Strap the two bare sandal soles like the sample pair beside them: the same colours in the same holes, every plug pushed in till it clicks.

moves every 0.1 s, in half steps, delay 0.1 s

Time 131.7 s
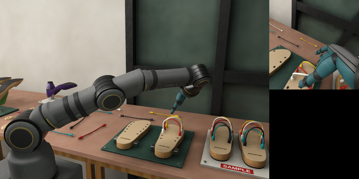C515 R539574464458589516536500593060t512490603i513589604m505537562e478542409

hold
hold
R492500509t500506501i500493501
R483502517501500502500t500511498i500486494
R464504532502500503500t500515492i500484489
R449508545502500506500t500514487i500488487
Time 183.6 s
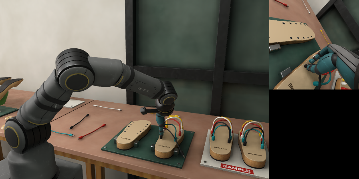C515 R523593449505600499505500600004t513527604i513552605m505537562e460520384

R467458502m500500502
R467448502m500500499
R472448503t500501500
R485462503
R492480503
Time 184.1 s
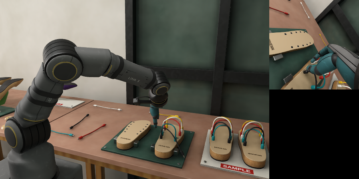C515 R517584449505600499505500600005t513527605i513552605m505537563e454515384

hold
hold
R508498494500502497500t500498500i500502500
R518498484499506496500
R532494469498512491500
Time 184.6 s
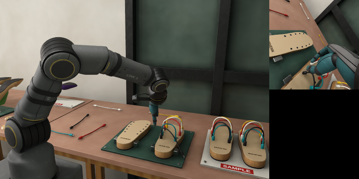C515 R518582448506600499507500600006t513526605i513553605m505537563e452514385

R544492458496518488500
R550492450495522484500
R554494448494522482500
R555500447496522481500
R556508448494522482500
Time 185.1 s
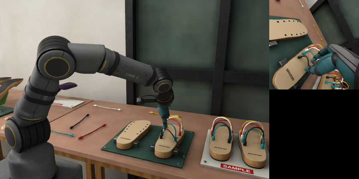C515 R529581438517598495522501598007t513525605i513553605m505537563e450513384

R552516449495522484500
R548520454497520485500
R537520466498514487500
R525516477498510491500
R512510489
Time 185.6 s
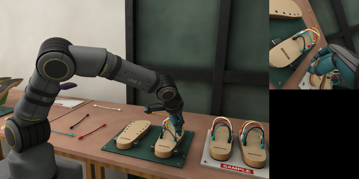C515 R539585429526596490534501594007t513525605i513553605m505537563e451514383

R505504496
hold
hold
R501502502499508498500
R501508502499518498500
R501516502498534501500
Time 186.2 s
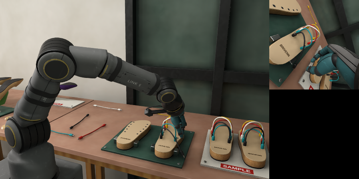C515 R540586428527596489538500593007t513525605i513553605m505537563e451514383

R502522503498546501500
R502526503500554500500
R502526503499556498500
R501528502500550497500
R501528502500542497500
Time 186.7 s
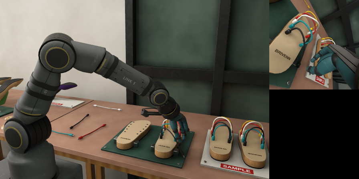C515 R540591428520596480568501574007t513525605i513553605m505537563e449510393

R501526502502528499500
R501520502
R500512500500506500500
hold
R500502500
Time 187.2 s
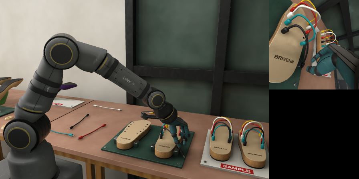C515 R540596428518596477579500561007t513525605i513553605m505537563e449510401

hold
hold
R500510503
R498520504500498500500
R498526507
R496524508t500504500i499499500
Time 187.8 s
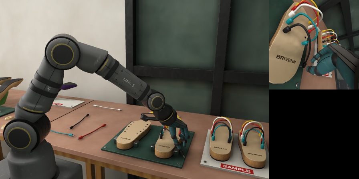C515 R540598428518596477579500562007t513525605i513553605m505537563e449510401

R494520509t500506500i500497500
R494516509
Rt500505500i500496500
Rt501505500i500496500
Rt501505500i500496500
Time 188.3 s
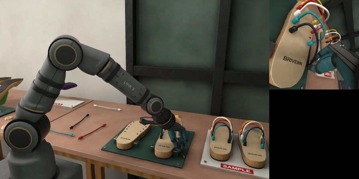C515 R539601430518596477578500562000t511532604i513550605m505537562e451511402

Rt502505500i501496500
Rt502506500i501495500
Rt502507500i501494500
Ri501493499
R498498501i501492498
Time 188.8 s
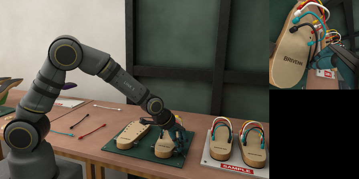C515 R539602430518596477578500562000t511535606i514548607m505537562e451511403

R500486503501498502500t502514496i502488496m500500499
R499470506504496505500t503523492i503480492m500500497
R500446507506494508500t504532486i505472486
R503428508510494510500t503525490i503478490m500500497
R508424514512492513500t502518494i502484494m500500497
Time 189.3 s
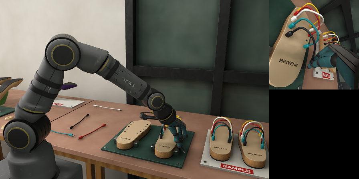C515 R539596431516597480577501564000t512535606i514547607m505538560e450510400

R512432523515492517500
R521452539517488520500m500500497
R529472553521486525500
R534488559526484528500m500500498
R531498562529482533500m500500498
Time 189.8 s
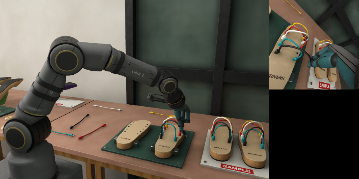C515 R542584438502600493571504570000t515537606i518546607m505538556e453512396

R518506549533480535500m500500498
R504516536534478537500t499518494i498484494m500500498
R494524522536478538500t499516494i498485494m500500498
R485530513534478537500i499485494
R486528508527482530500
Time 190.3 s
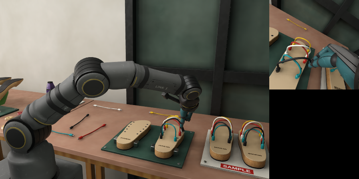C515 R543587448471594517556503582000t514536606i518544606m505538553e471530392

R488522504521488522500t500517494i498487495
R492514503
hold
Rt502514496i500490496
R501500502t502512497i500491497m500500501
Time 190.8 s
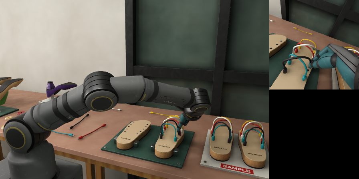C515 R541590449461589523552500586000t511536605i515545606m505538553e475536391

Rm500499502
Rm500499503
Rt504513496i502489496
Rt504512497i502490497
hold
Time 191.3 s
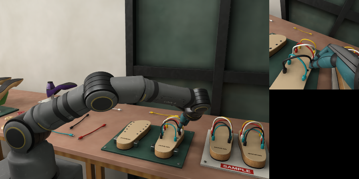C515 R541590449461589523552500585000t510537605i514546606m505537555e475536391

R497500500
R492500499
R488502497t503514496i501489496
R485506496t503515495i501488495
R488508497t503516495i501486495m500500499
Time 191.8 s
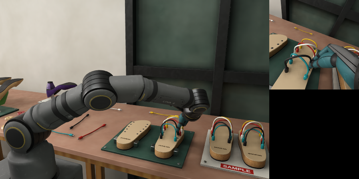C515 R540591448461589523552500585000t511537605i514546606m505537555e474535390

R492510499t503512497i501490497
R498510501m500499500
R504510502m500499501
R510510503i502490497
R512510503m500500502
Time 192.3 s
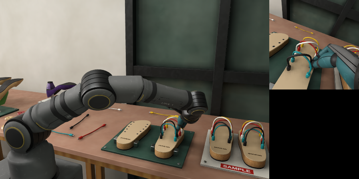C515 R539593448461589524552500585000t510537605i514545606m505537555e474535389

R512510503
hold
Rm500499502
hold
hold
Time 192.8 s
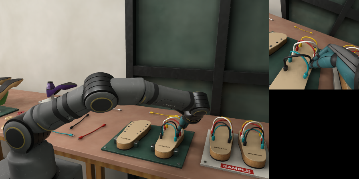C515 R541593448461589524552500585000t511536605i515545606m505537557e475537390

R500510500m500500502
R500514500
R500518500
R500520500
hold
hold
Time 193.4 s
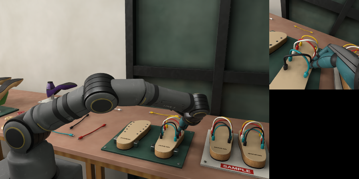C515 R541595448461589524552500585000t511536605i515545606m505537558e475537390

R503510500
R503510500498498501500
R503514500
R502520499
R502522499
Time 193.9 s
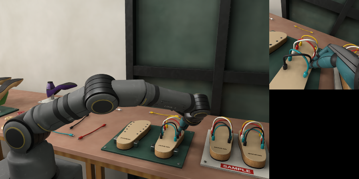C515 R541595448461589524551500586000t511536605i515545606m505537558e476538390

hold
R500520500
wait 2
R501510502
R500502503t502507498i500494498m500500501
R500498503t501498499i499501499m500500502
R501498502t501492499i498506499
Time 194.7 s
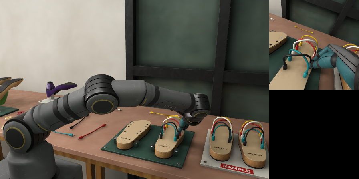C515 R541594448460589523551500586000t511535606i515544606m505537559e476538390

R508494497t502492498i499508499m500500503
R513488491t502493498i498508498
R522468486t501496499i499506498
R524450485t500499500i499502500
R523424488t500500501i500500501
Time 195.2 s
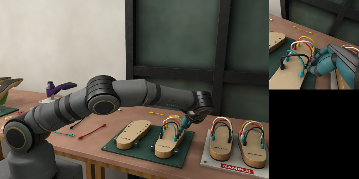C515 R544591447460589523551501586006t513527604i513553604m505537562e476539391

R517410490
R512414493
R508434497i500499500
R504462499
hold
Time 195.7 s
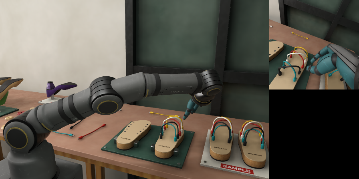C515 R547575445461589523551501586005t513527605i513552605m505537562e478540396

hold
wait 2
Rt500496501i499505502
Rt500485502i499517502
Rt500472501i500529500
Rt500468498i500531497
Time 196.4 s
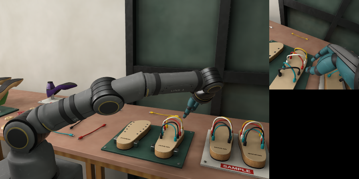C515 R547573445460589523551501586026t513514607i512567607m505537562e478541397

Rt500476496
hold
hold
hold
Rt500499500
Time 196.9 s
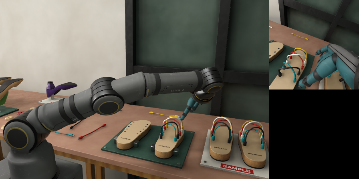C515 R547573445460589523551501586060t513490603i512589604m505537562e478541397

R498498501
B500499500
R496498501 B500498500
R494500502 B500497500
R492500503 B501496500
R491500504 B501496500
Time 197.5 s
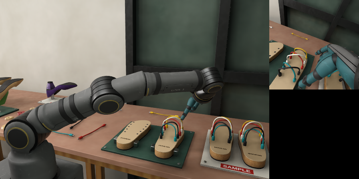C515 R547573445461589523551500586061t513489603i512589604m505537562e478539396

R489500506 B501495500
R485498506 B501494500
R484500505 B501493500
R482500506 B501492500
R479500505e483478480 B501491500
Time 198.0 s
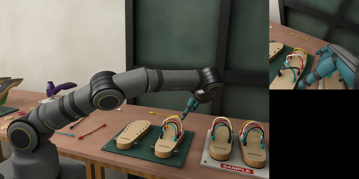C515 R548573445461589523551501586061t513489603i512589604m505537562e479536393

R480498507 B501491500
R478500507 B501490500
R474498509 B501489500
R473500510 B502488499
R472500509 B502488499
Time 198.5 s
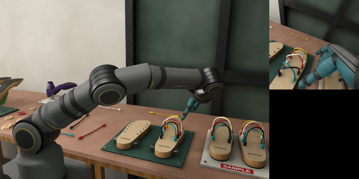C515 R548573445461589523551500586061t513489603i512589604m505537562e480530387

R472500509 B502488500
R469500508 B501487500
R468498511 B502486500
R468498511 B502485500
R467500512 B502485500
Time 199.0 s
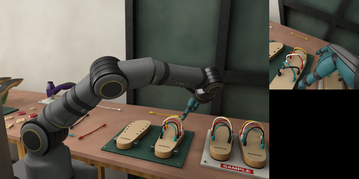C515 R548573444461589523551500586061t513489603i512589604m505537562e482524384

R464500512 B502485500
R463500510 B502484500
R462500513 B502484500
R464500512 B502483499
R462498513 B502483499
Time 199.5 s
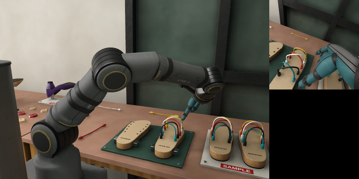C515 R548573444461589523551500586061t513489603i512589604m505537562e484519381

R462498513 B502483500
R459500512 B502483500
R459500512 B503483500
R459500512500500500500 B503482500
R459500512 B502482500
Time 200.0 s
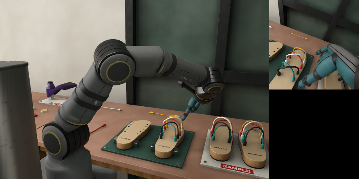C515 R548573444461589523552500586061t513489603i512589604m505537562e486513379

R459500512 B502482499
R459500512 B502482499
R459500515 B503482500
R459500512 B502483500
R459498512 B502483500
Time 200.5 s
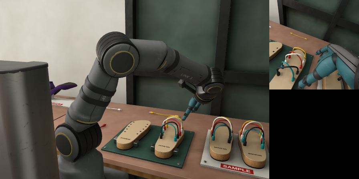C515 R549573444461589523552500585061t513489603i512589604m505537562e488510378

R459498512 B502483500
R462500513 B503482500
R462500513e467488512 B503483500
R462500513 B502483500
R461500511 B502484500
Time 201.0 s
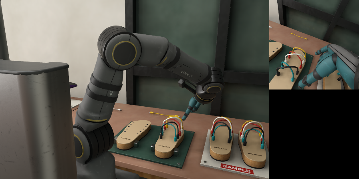C515 R549573444461589523552500585061t513489603i512589604m505537562e489506379

R464500512 B502484499
R464500512 B502485499
R466500511 B502485500
R467500509 B502485500
R468500511 B502486500
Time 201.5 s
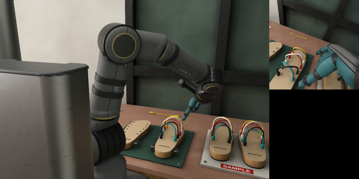C515 R549573444461589523552500585061t513489603i512589604m505537562e488503384

R470500510 B501487500
R470500510 B501487500
R472500509 B502488500
R474500509 B502488500
R476500511e468504534 B502489500
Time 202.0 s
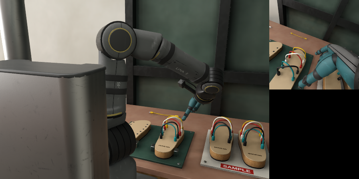C515 R549573444461589524552500585061t513489603i512589604m505537562e486503389

R479500508e469506533 B501490500
R480500507e473506527 B501491500
R480500507 B501491499
R482500506 B501492499
R485500506 B501493500
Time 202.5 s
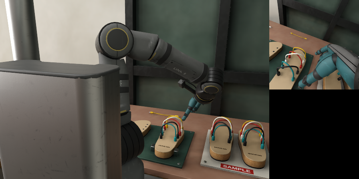C515 R549573444461589523552500585061t513489603i512589604m505537562e485504394

R484500505 B501494500
R486500505 B501495500
R491498504 B500495500
R492500503 B500496500
R494500502 B500497500
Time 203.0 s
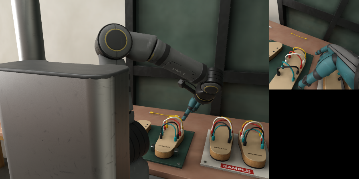C515 R548573444461589524552500585061t513489603i512589604m505537562e484505396

hold
hold
hold
hold
R499496516509496498500t500507502i500498501
R498494534519492499500t500510499i500493501
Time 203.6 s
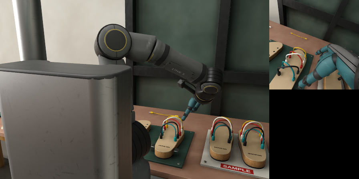C515 R548573444461589523552500585061t513489603i512589604m505537562e483505396

R495492561534490499500t500514494i500489496
R495490578543488501500t500513488i500488491
R496492585546490506500t500510488i500488487
R496494585542492509500t501510491i501490490
R498496581535496514500t501511496i501490495
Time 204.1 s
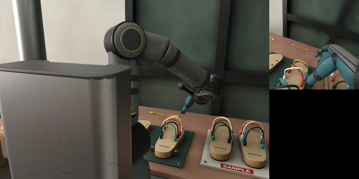C515 R547572457458581541546480587035t513507595i512572597m505537562e494503387

R498498581530500517500t501509498i501490498
R500508584525502521500t501509500i501492500e632548450
R499520593523502525500t500503499i501497499m500499499
R499534603516504528500t499496500i500499500m500499500
R494544614508504531500t500498500i500497500
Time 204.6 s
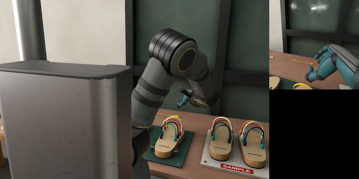C515 R546572478446561558549467581015t514520590i514559591m505537562e528514374

R491552619501504532500t500501500
R487556621494502529500
R485556618489502523500t500504500
R481556616485500516500t501504499i501496499
R476554609481498511500t501510497i502490496m500500498
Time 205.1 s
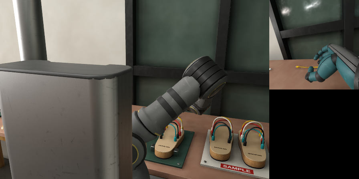C515 R542583503435549557556480580013t514521590i514557591m505536562e544529391

R473552605480494507500t500501500i500499500m500501500
R471548599482492503500t500499501i499503501
R470546594483490500500
R468544588485488496500m500500501
R464540583485486493500
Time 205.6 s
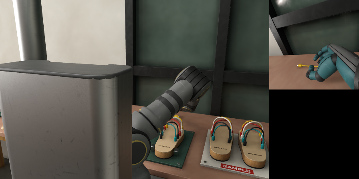C515 R537593523430553548552493585010t514524590i515555591m505537562e540536411

R464538576487486492500
R465534568488484494500
R472526553491488494500
R480518537494490495500
R487510519
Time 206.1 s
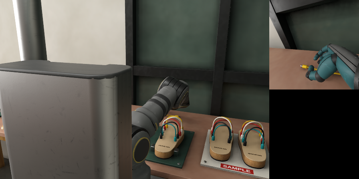C515 R528602539427560533541500591011t514523590i514556591m505537562e528550431

hold
R498500501
hold
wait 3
R502496499
hold
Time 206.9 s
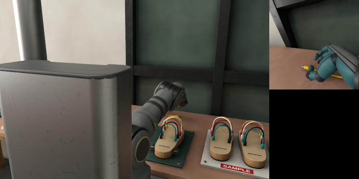C515 R527603541428562531540500592011t514523590i514556591m505537562e527551432

R500498497
hold
hold
hold
R486512505
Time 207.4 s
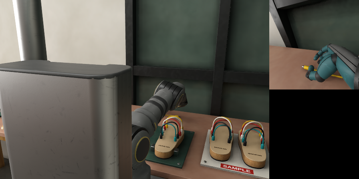C515 R527603541428562531540500592011t514523590i514556591m505537562e527551431

R476524511
R468534514
R474534512t500503500i500498500
R482532509t500505500i500495500
R489526506
